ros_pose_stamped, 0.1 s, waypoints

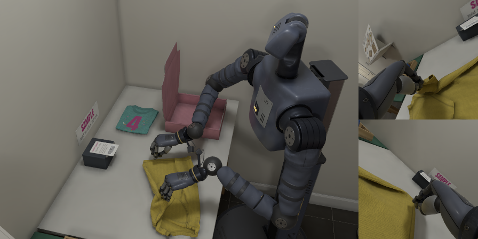R 504 -191 49, 42 -5 -90, 90 -12 43, 0, tips 13 44 123, 22 49 125, 2 51 126, -13 51 122, -28 53 109. L 502 74 104, 43 0 -90, -90 -1 -43, 0, tips 13 -42 124, 21 -48 125, 6 -49 125, -13 -47 121, -27 -49 110. Base. Camera 639 1026 1264, -15 -76 -63, -98 19 0
right_pose: {position: {x: 0.5043, y: -0.1912, z: 0.0490}, orientation: {x: 0.734, y: 0.643, z: 0.145, w: 0.164}}
right_gripper: {position: 0.0000}
right_thumb: {thumb_x: 0.0126, thumb_y: 0.0439, thumb_z: 0.1227}
right_index: {index_x: 0.0223, index_y: 0.0492, index_z: 0.1253}
right_middle: {middle_x: 0.0023, middle_y: 0.0509, middle_z: 0.1259}
right_ring: {ring_x: -0.0127, ring_y: 0.0507, ring_z: 0.1216}
right_little: {little_x: -0.0279, little_y: 0.0530, little_z: 0.1094}
left_pose: {position: {x: 0.5020, y: 0.0744, z: 0.1040}, orientation: {x: -0.693, y: 0.686, z: -0.155, w: 0.156}}
left_gripper: {position: 0.0000}
left_thumb: {thumb_x: 0.0130, thumb_y: -0.0420, thumb_z: 0.1242}
left_index: {index_x: 0.0210, index_y: -0.0483, index_z: 0.1250}
left_middle: {middle_x: 0.0065, middle_y: -0.0492, middle_z: 0.1251}
left_ring: {ring_x: -0.0129, ring_y: -0.0469, ring_z: 0.1212}
left_little: {little_x: -0.0271, little_y: -0.0492, little_z: 0.1096}
base: {forward: 0.0000, left: 0.0000, turn_left: 0.000}

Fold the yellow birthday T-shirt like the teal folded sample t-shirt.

right_pose: {position: {x: 0.4972, y: -0.1908, z: 0.0443}, orientation: {x: 0.728, y: 0.639, z: 0.163, w: 0.188}}
right_gripper: {position: 0.0007}
right_thumb: {thumb_x: 0.0137, thumb_y: 0.0443, thumb_z: 0.1226}
right_index: {index_x: 0.0218, index_y: 0.0508, index_z: 0.1260}
right_middle: {middle_x: 0.0023, middle_y: 0.0511, middle_z: 0.1260}
left_pose: {position: {x: 0.4790, y: 0.0776, z: 0.0893}, orientation: {x: -0.709, y: 0.661, z: -0.167, w: 0.182}}
left_gripper: {position: 0.0004}
left_thumb: {thumb_x: 0.0208, thumb_y: -0.0826, thumb_z: 0.0995}
left_index: {index_x: 0.0185, index_y: -0.0257, index_z: 0.1130}
left_middle: {middle_x: 0.0048, middle_y: -0.0374, middle_z: 0.1189}
left_little: {little_x: -0.0270, little_y: -0.0492, little_z: 0.1096}
base: {forward: -0.0002, left: 0.0000, turn_left: 0.000}
